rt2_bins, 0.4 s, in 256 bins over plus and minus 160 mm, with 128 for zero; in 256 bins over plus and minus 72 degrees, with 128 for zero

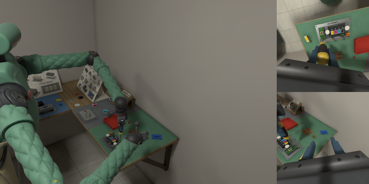R 774 -295 258, 62 63 -47, 79 -50 35, 52. L 686 -117 201, 0 0 -100, 21 98 0, 29. Base. Camera 285 -1253 1177, 37 79 -49, 92 -40 4

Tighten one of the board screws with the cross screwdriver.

0 128 128 128 128 128 128 135 128 128 129 128 128 213 255 128 128 128
